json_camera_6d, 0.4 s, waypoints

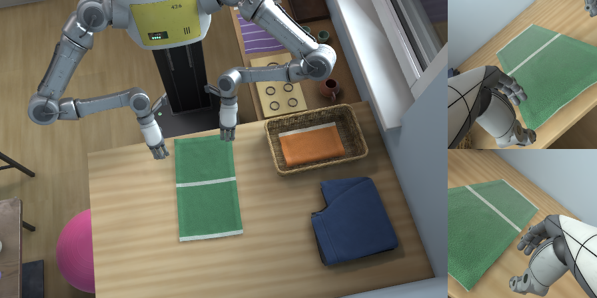R -247 -8 1585, 10 39 91, 29 87 -40, 48, tips 13 19 134, 25 83 135, 7 83 135, -11 83 131. L 4 -80 1625, 0 36 93, -2 -93 36, 53, tips 13 -16 135, 25 -85 136, 6 -85 136, -11 -86 131. Base. Camera 1534, -4 -38 -92
{"right": {"position": [-0.247, -0.008, 1.585], "rotation": [0.953, -0.302, 0.026, 0.287, 0.868, -0.405], "gripper": 0.048, "thumb": [0.013, 0.019, 0.134], "index": [0.025, 0.083, 0.135], "middle": [0.007, 0.083, 0.135], "ring": [-0.011, 0.083, 0.131]}, "left": {"position": [0.004, -0.080, 1.625], "rotation": [-1.000, 0.014, -0.010, -0.016, -0.931, 0.364], "gripper": 0.053, "thumb": [0.013, -0.016, 0.135], "index": [0.025, -0.085, 0.136], "middle": [0.006, -0.085, 0.136], "ring": [-0.011, -0.086, 0.131]}, "base": [0.000, 0.000, 0.000]}

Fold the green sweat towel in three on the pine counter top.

{"right": {"position": [-0.238, -0.017, 1.591], "rotation": [0.958, -0.285, 0.029, 0.271, 0.870, -0.412], "gripper": 0.044, "thumb": [0.014, 0.024, 0.134], "index": [0.025, 0.081, 0.135], "middle": [0.007, 0.082, 0.135], "ring": [-0.011, 0.082, 0.131]}, "left": {"position": [0.002, -0.081, 1.631], "rotation": [-1.000, 0.024, -0.008, -0.025, -0.927, 0.373], "gripper": 0.048, "thumb": [0.014, -0.022, 0.134], "index": [0.025, -0.083, 0.136], "middle": [0.006, -0.084, 0.136], "ring": [-0.011, -0.082, 0.131]}, "base": [0.000, 0.000, -0.001]}
